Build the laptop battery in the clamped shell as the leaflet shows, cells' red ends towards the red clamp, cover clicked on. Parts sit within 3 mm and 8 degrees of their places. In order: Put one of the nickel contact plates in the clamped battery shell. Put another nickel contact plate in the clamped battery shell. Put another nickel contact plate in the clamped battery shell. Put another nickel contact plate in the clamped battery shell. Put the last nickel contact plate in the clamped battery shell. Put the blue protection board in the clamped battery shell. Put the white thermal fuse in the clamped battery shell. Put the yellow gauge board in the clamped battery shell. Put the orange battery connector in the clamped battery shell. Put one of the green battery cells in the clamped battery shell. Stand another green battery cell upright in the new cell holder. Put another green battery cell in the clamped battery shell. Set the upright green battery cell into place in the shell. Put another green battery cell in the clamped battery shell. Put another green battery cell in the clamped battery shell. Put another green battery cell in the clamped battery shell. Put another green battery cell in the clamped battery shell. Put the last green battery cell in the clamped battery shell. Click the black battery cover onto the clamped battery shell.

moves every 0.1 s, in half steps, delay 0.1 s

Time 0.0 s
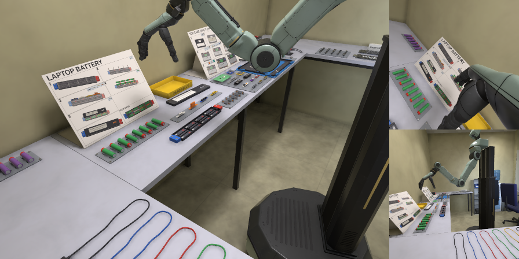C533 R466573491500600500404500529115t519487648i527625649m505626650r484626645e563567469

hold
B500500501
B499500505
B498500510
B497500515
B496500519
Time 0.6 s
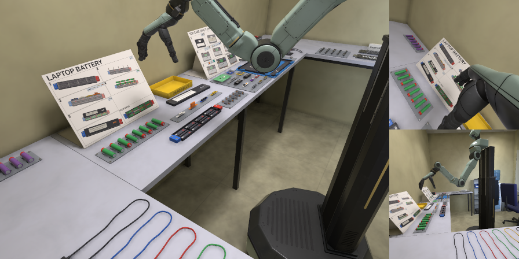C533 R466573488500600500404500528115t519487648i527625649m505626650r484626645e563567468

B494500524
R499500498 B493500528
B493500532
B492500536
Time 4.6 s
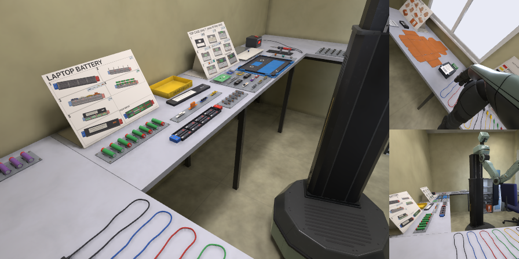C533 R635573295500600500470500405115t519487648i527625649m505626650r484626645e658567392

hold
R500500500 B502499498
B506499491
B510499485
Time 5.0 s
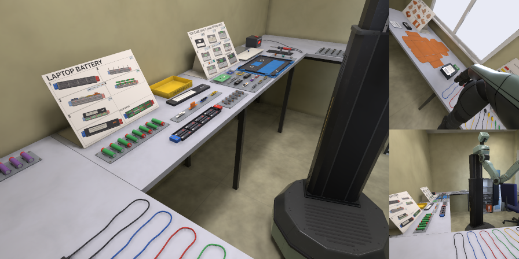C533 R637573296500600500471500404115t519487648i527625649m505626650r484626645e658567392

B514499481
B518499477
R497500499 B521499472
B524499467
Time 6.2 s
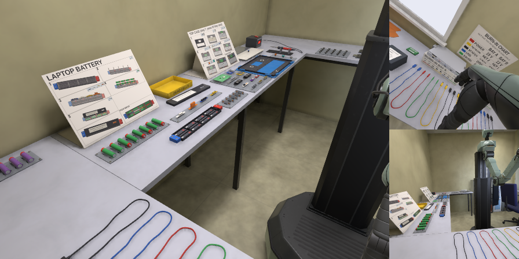C533 R558573293500600500437500422115t519487648i527625649m505626650r484626645e614567375

B542498436
B542498435
B542497435
B542497435
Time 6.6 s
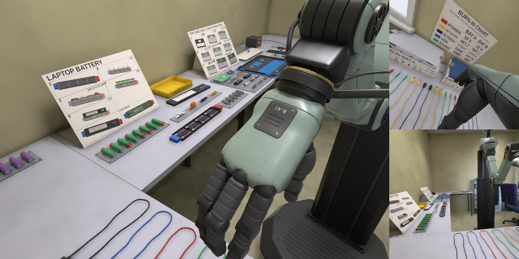C533 R517573304500600500423500437115t519487648i527625649m505626650r484626645e589567372

B542498438
B540498440
B538498439
B537498443
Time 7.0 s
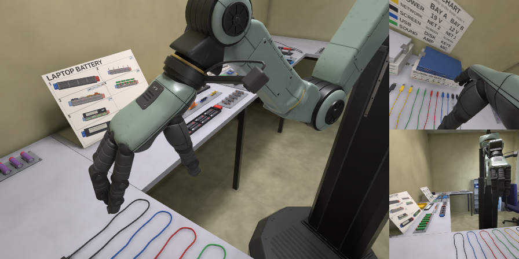C533 R479573323500600500411500454115t519487648i527625649m505626650r484626645e564567375

B535498447
B532498451
B529498455
R502498498 B526499461
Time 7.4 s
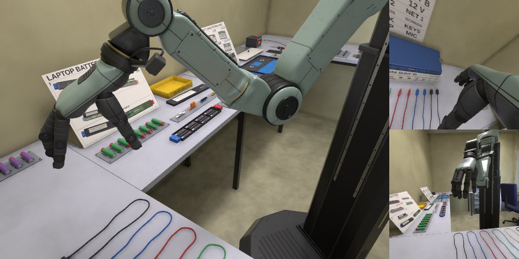C533 R451573345500600500405500470115t519487648i527625649m505626650r484626645e544567382

B523499467
B519499471
B516499476
B512499481
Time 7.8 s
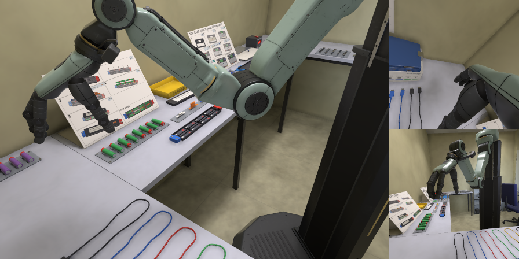C533 R435573362500600500402500481115t519487648i527625649m505626650r484626645e531567388

B508499487
R502498496 B504499493
R504498496
hold
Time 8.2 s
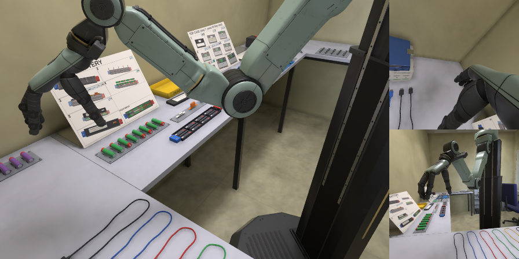C533 R430573368500600500401500485115t519487648i527625649m505626650r484626645e526567390

hold
hold
hold
hold
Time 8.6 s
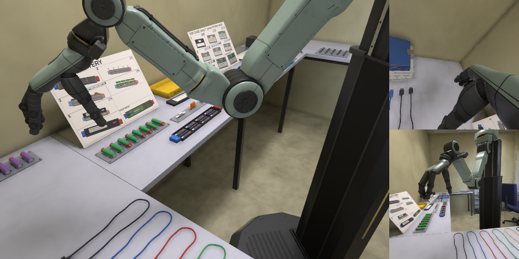C533 R430573368500600500401500485115t519487648i527625649m505626650r484626645e527567390

R500500500
hold
hold
R500504500
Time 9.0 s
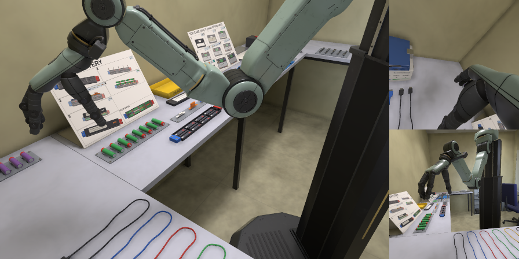C533 R430573368500600500401500485115t519487648i527625649m505626650r484626645e527567390

R500516500e500516500
R500526500e498528500
R500524500e498526500
R500510500e498514500
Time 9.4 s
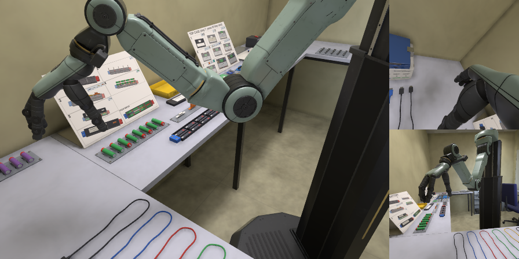C533 R430577368500600500401500485115t519487648i527625649m505626650r484626645e527571390

hold
hold
hold
R500502500
hold
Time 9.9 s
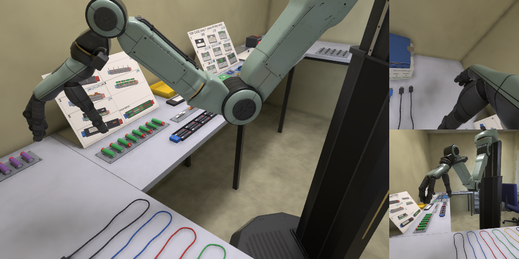C533 R430578368500600500401500485115t519487648i527625649m505626650r484626645e526572390

E486499
R500500500 E459497
E426494
E398491
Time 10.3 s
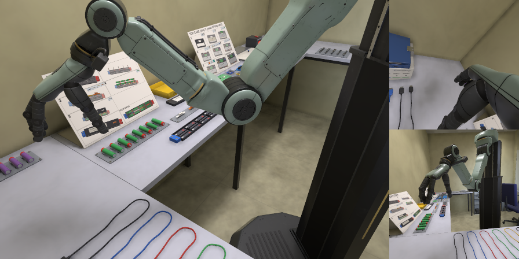C533 R430578368500600500401500485115t519487648i527625649m505626650r484626645e527572390

E385490
E389491
E411493
E445496
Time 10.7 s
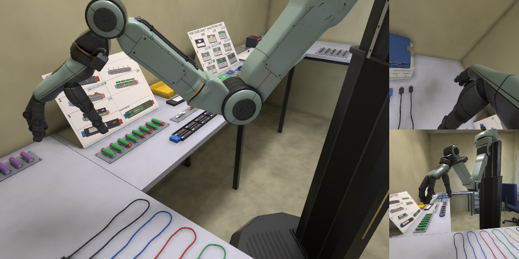C533 R430578368500600500401500485115t519487648i527625649m505626650r484626645e527572390

hold
hold
hold
hold
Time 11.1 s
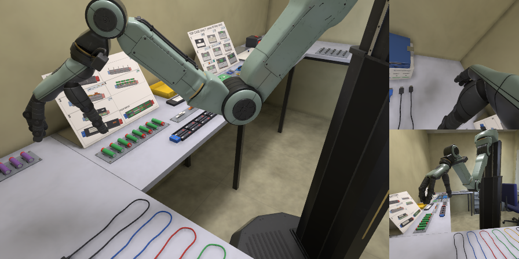C533 R430578368500600500401500485115t519487648i527625649m505626650r484626645e526572390

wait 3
Ri499500500m500492500r500498500
Ri496500500m500469494r500477500
Ri494500499m501441472r501439484
Ri494500499m502440447r502428448
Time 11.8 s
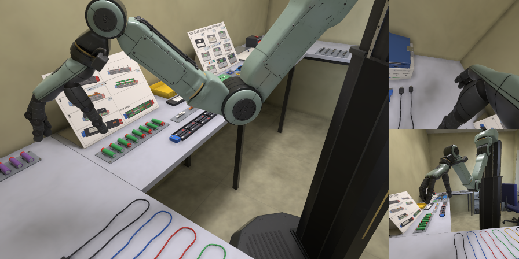C533 R430578368500600500401500485107t519487648i525625649m505602646r484609646e527572390

Rm502465454r502454439
Rm501489475r502486456
Rm501497492r501498487
Rm501499494r501500495
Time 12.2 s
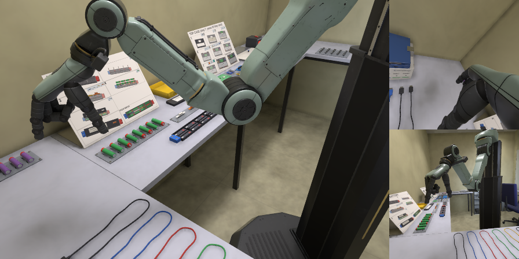C533 R430578368500600500401500485083t520487648i520625648m507553595r486548583e527572390

hold
Rm500500497r500501497
hold
R501500502t500501501i500492502
R509504513t500505501i500489502
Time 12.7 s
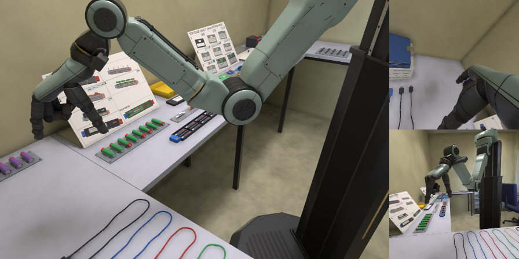C533 R430578368500600500401500485083t520487647i520625648m508552590r487548580e527572390

R519510528500498500500t500508501i500487501
R537518552500496500500t500510501i500489500
R553524576501494502500t500510501i500490500
R560528588501492502500t500507499i500490500
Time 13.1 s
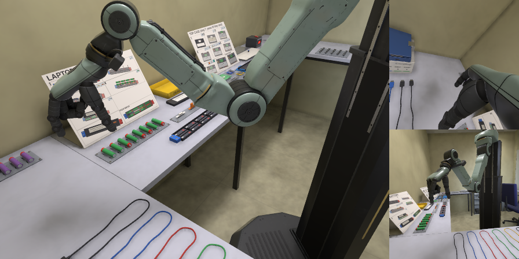C533 R436581377500600500401500483064t520497650i520608650m508552590r487548580e531576394

R564530592501492502500t500506499i500490500
R566532594501492502500t500507499i500489500
R566534594500490500500t500509500i500489500
R566532594500490500500t500510500i500489500
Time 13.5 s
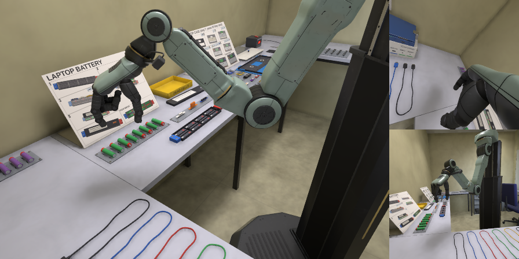C533 R448587395497600501403498478050t520505649i520596650m508552590r487548580e545584403

R564532595501490502500t500511500i500489500
R564532595503490500500t500511500i501489500
R566532594503490500500t500511500i501489500
R566534594501490502500t500511500
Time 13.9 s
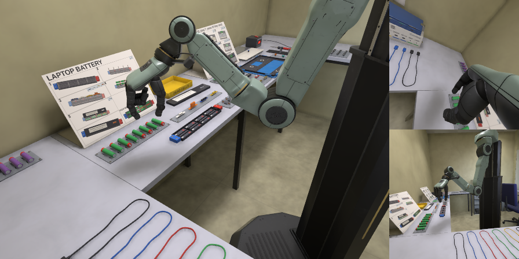C533 R463594417496600501405496470030t520518649i520582650m508552589r487548580e559588409

R564534595501488502500t500511500i500495500
R564532595501488502500t500511500i500496500
R566532594503488500500t500511500
R566532594503488500500t500503499i501495499
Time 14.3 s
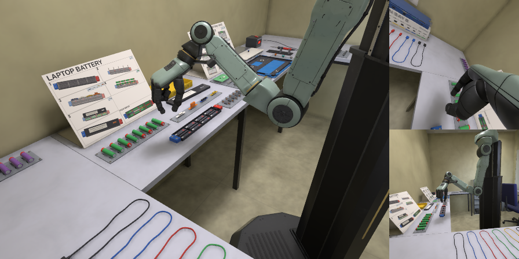C533 R479602441493600501408493460010t520534649i521573650m508552589r487548580e568589413

R566532594500490500500t501510497i502487496m500500497r500500497
R564532595500490500500t500502500i500501500m500501500r499500500
R565532597503488500500t500502500i499500500m500500501r500500501
R565532597503488500500t500508498i501494498m500500498r500500498
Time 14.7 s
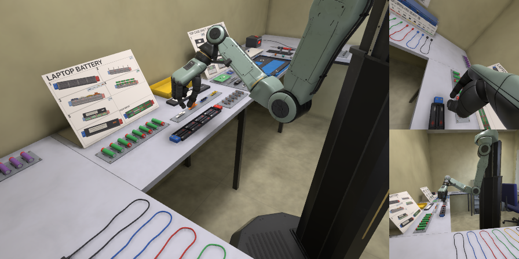C533 R493609462490600500413492452001t520541648i522568649m508553589r486548579e571589418

R564532595503488500500t499499501i499504501m500500501r500500501
R564532595503490500500t499498501m500500501r500500501
R564532595500490500500
R564530595500490500500
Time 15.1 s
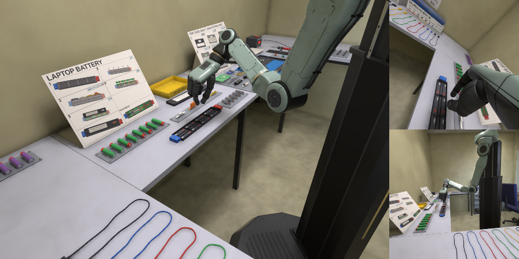C533 R506616481488599500417490446001t519541648i521570650m508553589r486548579e572587428

R565530597503490500500
R565530597503490500500
R564530595502490499500
R560528588502492499500
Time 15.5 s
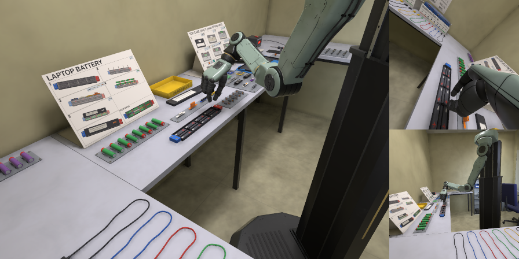C533 R522624505486599499422488438003t519540648i521572650m508553590r486548580e573581444

R554526580502494499500
R550524573502494499500
R544520565502494499500
R537518555
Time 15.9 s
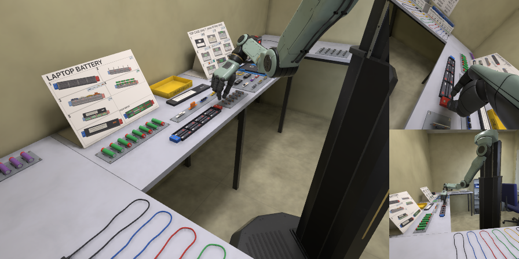C533 R533629521485599497425487435003t519540648i521572650m508553590r486548580e575571461

R528516542504498499500
R519516528
R509512513502498499500
R501506504
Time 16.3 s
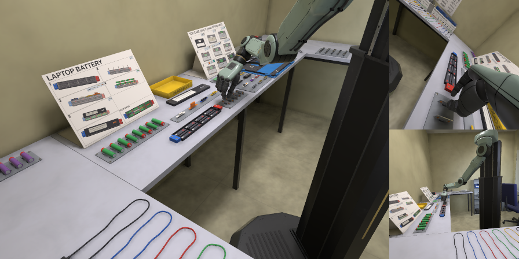C533 R539633530485599498427488433003t519540648i521572650m508553590r486548580e577562472

hold
hold
hold
hold
hold
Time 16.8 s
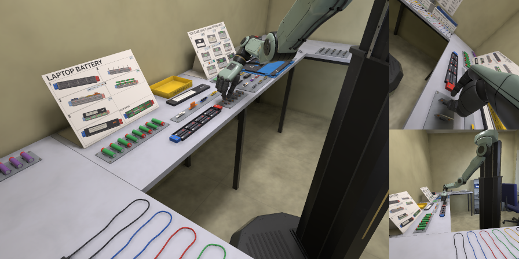C533 R539634531486599498427488433003t519540648i521572650m508553590r486548580e576561474

R500510503
R500520503500498500500
R500520503500496500500
R500516500
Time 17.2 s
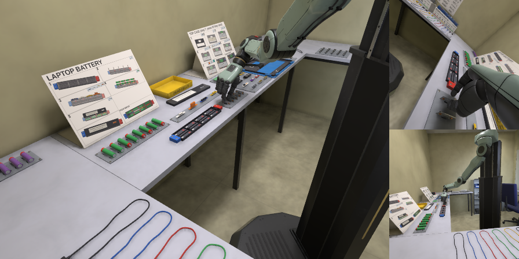C533 R539637531486599498428488432003t519540648i521572650m508553590r486548580e576559475

R500512500
R500508500
R500502500
hold
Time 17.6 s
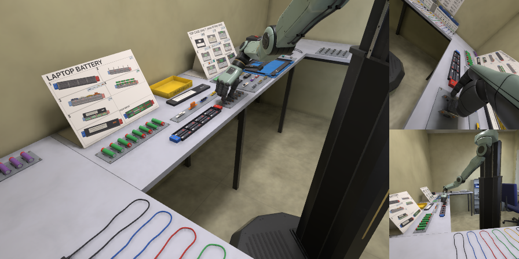C533 R539640531486599498428488431003t519540648i521572650m508553590r486548580e576557478

hold
Rt500501500i500499500
Rt500505500i500496500
hold
Rt500504500i500495500
Rt500504500i500495500
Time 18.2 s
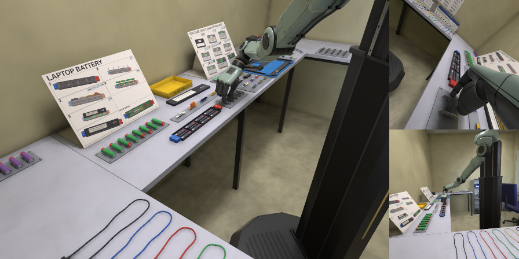C533 R539640531486599498428488431000t519544648i521569650m508553590r486548580e576557477

Ri501495500
R500498500t500504500i501495500
R500484500t501502499i501496499
R497470497t501509497i501490496m500500497r500500497
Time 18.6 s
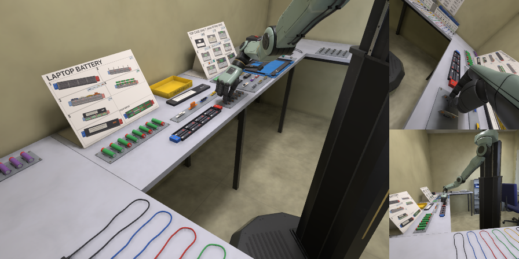C533 R539639531486599498428488431000t519547649i522565651m508553590r486548580e576557477

R487466482t502515494i503485493m500499496r500500496
R471468464498500501500t502517493i503484493
R455478441t502517494m500500496r500500497
R441490426497500503500m500500496r500500497
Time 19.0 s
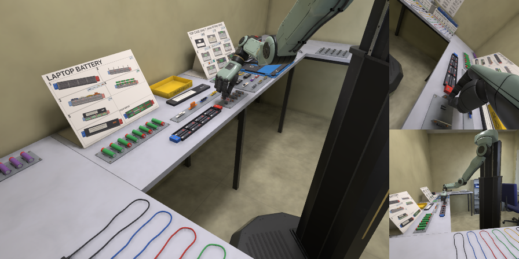C533 R536632528485599498428488431000t520549648i523563650m508552586r486548576e575564470

R434496417m500500496r500500497
R428498414497502503500m500500496r500501497
R427502410495502504500m500500496r500501497
R427502410
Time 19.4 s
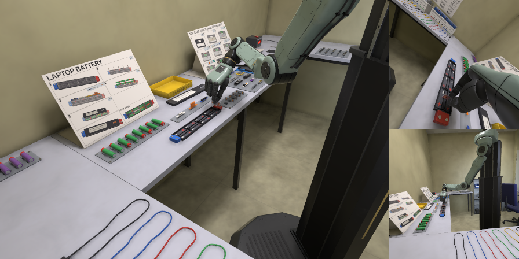C533 R522631510485599497428487432000t520549648i523563650m508552581r486549572e571576453

R428500411495500504500m500501497r500501497
R428500411
R430502413495502504500
R430502410m500501499r500502499
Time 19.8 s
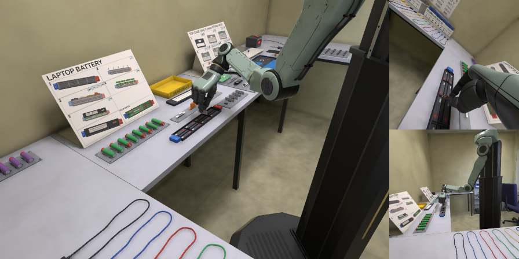C533 R506631490483598495428484433000t520549648i523563650m508553577r486550569e569583438

R430500410495500504500
R431502414495500504500
R437508425
R446514435497502503500
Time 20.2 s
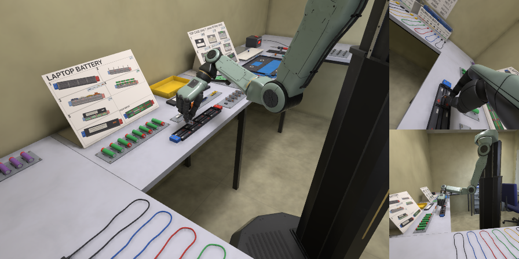C533 R491631470482598493428482433000t520549648i523563650m508554576r486552568e568587427

R465518456
R482524476
R492520491
R499510498
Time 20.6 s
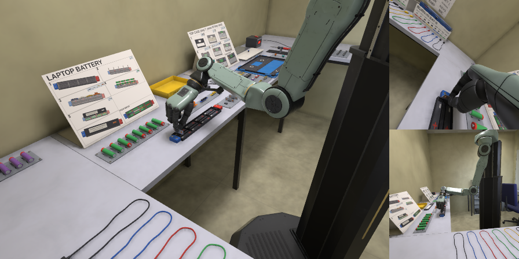C533 R483635459482598492427481434000t520549648i523563650m508554576r486552568e567588422

R500504500
R500502500
hold
hold
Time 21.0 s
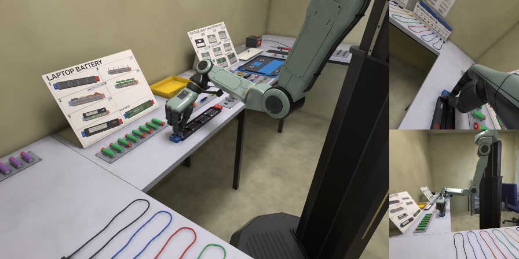C533 R482637459481598491427480434000t520549648i523563650m508554576r486552568e568588422

hold
R501502502498500504500
R501506502497500505500
hold
R500504500
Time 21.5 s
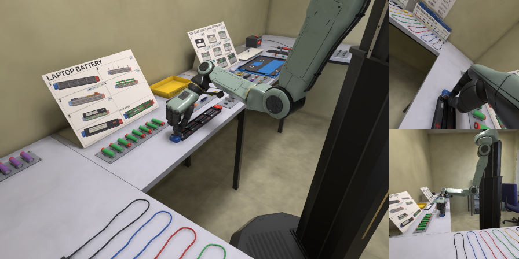C533 R483638459479597490428477435000t520549648i523563650m508554576r486552568e568588422

hold
R501502502
R503502503t503516494
R503502503
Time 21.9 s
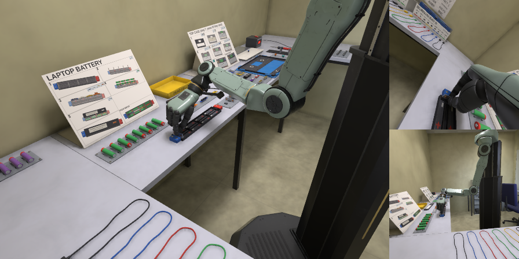C533 R483638459478597490428477435000t520549648i523563650m508554576r486552568e568588422

R503502503
hold
R501502502498500501500
R500502500497500503500
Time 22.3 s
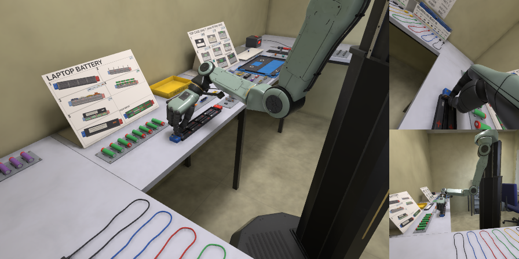C533 R483638460478597490428477435000t520549648i523563650m508554576r486552568e568588422

R499502498
R499502498498500501500
hold
hold
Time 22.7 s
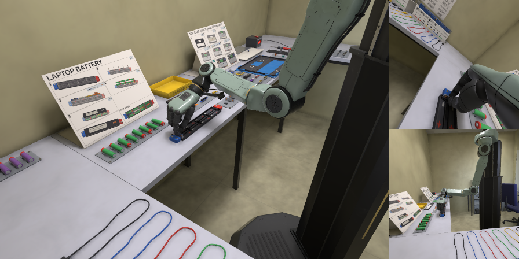C533 R483638459477597488428475435000t520549648i523563650m508554576r486552568e568588423

Rt502508497i501492497
Rt500499500i500499500
Ri500501500
hold
R500502500t500500499i500501500
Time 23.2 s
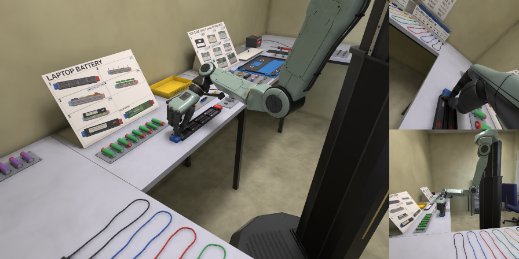C533 R483638459477597488428475435000t519547648i523564650m508554576r486552568e568588423

Rt500499500i500502500
Rt500496500i499506500m500500501r500500501
Rt501494500i499508500m500501504r500498505
Rt500495500i498509500m500499508r500499506
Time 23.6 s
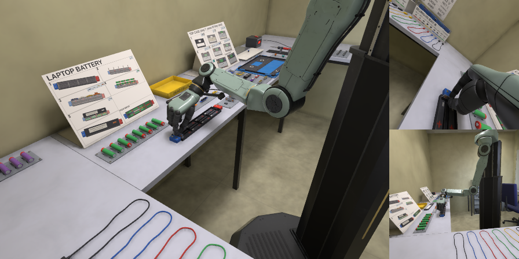C533 R483638459477597488428475435000t519545648i523566650m508554576r486552568e568588423

Ri499504500m500496507r500499506
R500492500m500499507r500499506
R500478500i500499501m500499504r500498505
R509472511r500498504
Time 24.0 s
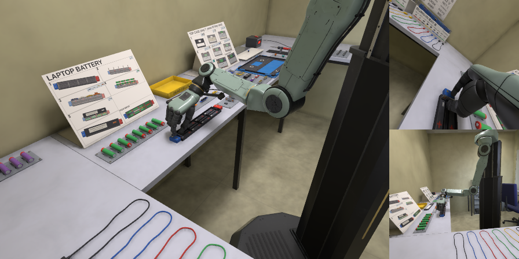C533 R483638459477597488428475435003t519540648i521574650m508551585r486550576e568588423

R526476533503500500500i500499500m500500503
R547482557504500502500
R564492577505500503500
R572498589508500503500
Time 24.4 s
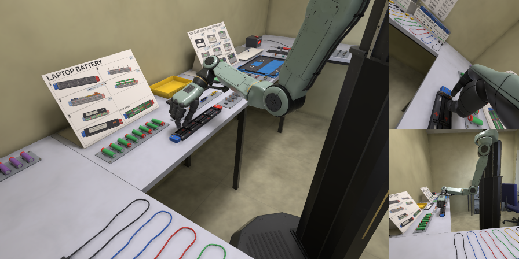C533 R489633467476597490428475435003t519540648i521572650m508552589r487548580e569587425

R576498593510500502500
R578500593510500502500
R577502595511500504500
R576502593511500504500
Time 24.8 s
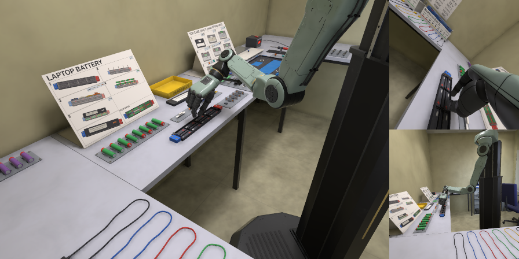C533 R505632487472596496429477433003t519540648i521573650m508552590r487548580e572585434

R577500592513500502500
R578500593513500502500
R577500595513502502500
R576500593510502502500
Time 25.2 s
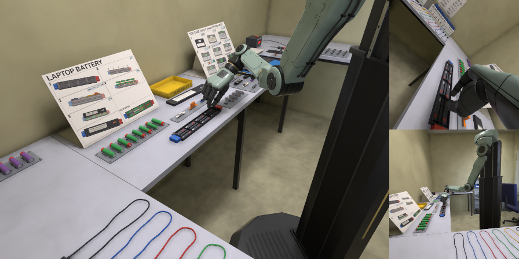C533 R522632509468595504430480432003t519540648i521573650m508552590r487548580e576580447

R577500592510500502500
R572502586510500502500
R560502572508500501500
R544502554
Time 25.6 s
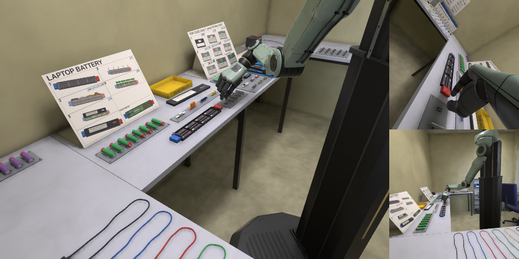C533 R538633529465593511430482431003t519540648i521573650m508552590r487548580e581570464

R527506535
R514508519502502499500
R504508507
hold
